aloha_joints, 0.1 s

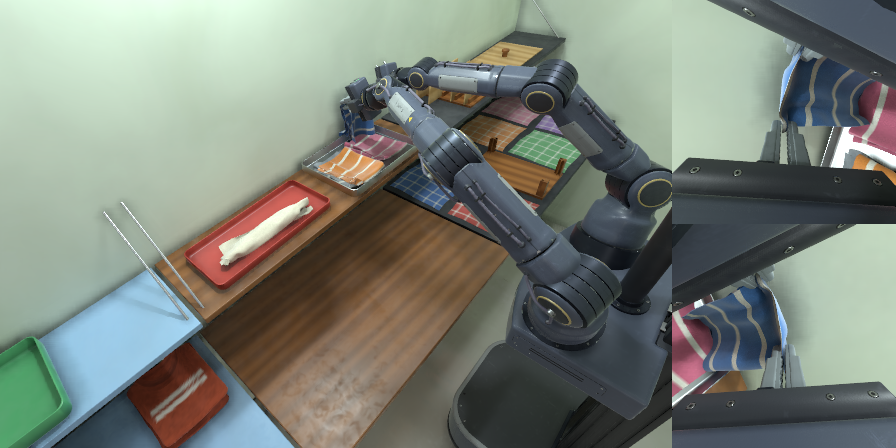R joints -36 59 -49 50 15 20 -73, 810 -78 500, 91 2 -42, 42 -18 89, 3. L joints -12 59 25 43 -77 34 -36, 816 15 494, 90 -14 -42, -44 -13 -89, 7. Torso joints 589. Base. Camera 50 778 1013, 55 -48 -69, -72 -69 -10
[-0.211, 1.030, 0.443, 0.755, -1.348, 0.586, -0.632, 0.07, -0.635, 1.030, -0.849, 0.866, 0.259, 0.351, -1.277, 0.03, 0.589, 0.000, 0.000, 0.000]

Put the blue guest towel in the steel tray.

[-0.200, 0.983, 0.443, 0.855, -1.368, 0.602, -0.572, 0.04, -0.669, 0.986, -0.837, 0.959, 0.253, 0.342, -1.299, 0.03, 0.590, 0.000, 0.000, 0.000]
